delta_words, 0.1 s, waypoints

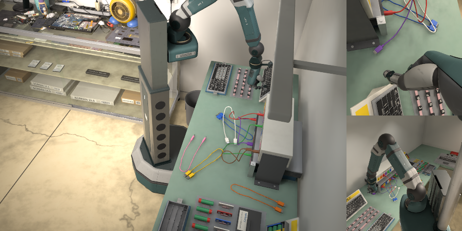R 487 1125 1408, 66 73 17, -67 67 -31, 0, tips 54 45 117, 19 48 121, 5 40 64. Base. Camera 1255, 0 69 72, 100 0 0

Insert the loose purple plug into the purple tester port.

R down 5 near 1 tipaway 0t501500500i500500500m500500500 B500500500
